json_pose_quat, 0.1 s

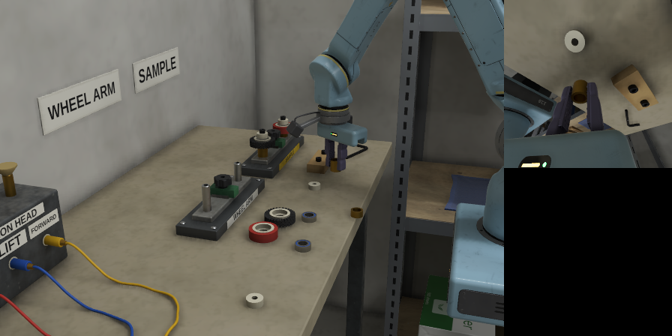R 441 -40 896, 0 0 -100, 85 -52 0, 21. Camera 190 1119 1337, 33 -87 -36, -94 -34 -3
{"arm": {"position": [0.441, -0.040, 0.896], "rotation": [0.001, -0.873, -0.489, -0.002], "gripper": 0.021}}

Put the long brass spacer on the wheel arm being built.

{"arm": {"position": [0.456, -0.015, 0.935], "rotation": [0.002, -0.845, -0.534, -0.001], "gripper": 0.000}}
